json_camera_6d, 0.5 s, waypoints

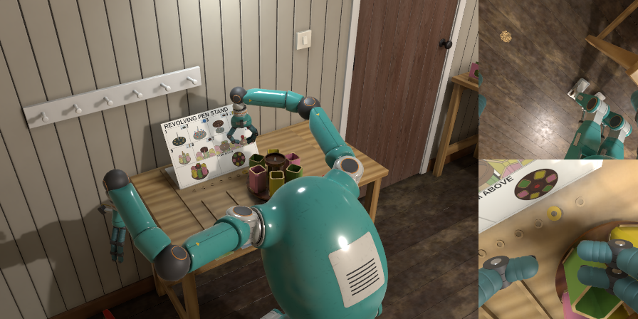R 19 -74 2011, 10 83 55, 99 -13 2, 30, tips 0 -24 129, 12 23 130, -12 23 131. L -347 259 1431, 3 83 55, 32 -53 78, 126, tips 0 75 145, 12 -74 147, -12 -74 147. Base. Camera 1998, -3 -84 -55
{"right": {"position": [0.019, -0.074, 2.011], "rotation": [-0.090, -0.547, 0.832, 0.991, -0.131, 0.021], "gripper": 0.030, "thumb": [0.000, -0.024, 0.129], "index": [0.012, 0.023, 0.130], "middle": [-0.012, 0.023, 0.131]}, "left": {"position": [-0.347, 0.259, 1.431], "rotation": [-0.947, -0.152, 0.284, 0.321, -0.532, 0.784], "gripper": 0.126, "thumb": [0.000, 0.075, 0.145], "index": [0.012, -0.074, 0.147], "middle": [-0.012, -0.074, 0.147]}, "base": [0.000, 0.000, 0.000]}

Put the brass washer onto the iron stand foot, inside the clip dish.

{"right": {"position": [0.027, 0.048, 2.097], "rotation": [-0.091, -0.549, 0.831, 0.989, -0.147, 0.012], "gripper": 0.030, "thumb": [0.000, -0.024, 0.129], "index": [0.012, 0.022, 0.131], "middle": [-0.012, 0.023, 0.131]}, "left": {"position": [-0.347, 0.258, 1.431], "rotation": [-0.947, -0.152, 0.284, 0.321, -0.532, 0.784], "gripper": 0.126, "thumb": [0.000, 0.075, 0.145], "index": [0.012, -0.074, 0.147], "middle": [-0.012, -0.074, 0.147]}, "base": [0.000, 0.000, 0.000]}
